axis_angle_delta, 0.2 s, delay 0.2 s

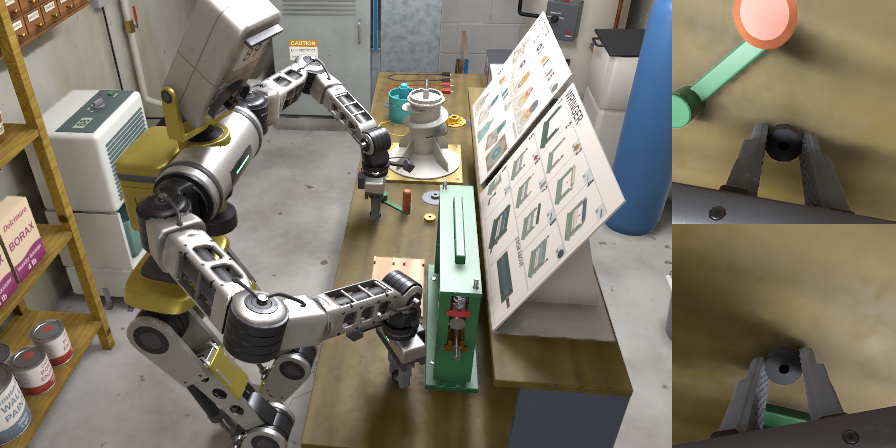R 462 -207 17, 2 2 -100, -57 82 0, 28. L 327 340 17, 0 0 -100, 8 -100 0, 28. Base. Camera 551 -1046 949, -19 80 -57, 98 21 -3

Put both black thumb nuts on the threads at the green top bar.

right position: -0.2 0.0 1.4; rotation: 0.00 0.01 1.00 1.5; gripper: 2.4
left position: -0.1 -0.3 1.2; rotation: 0.01 0.01 1.00 1.0; gripper: 2.4
base: 0.0 0.0 0.0
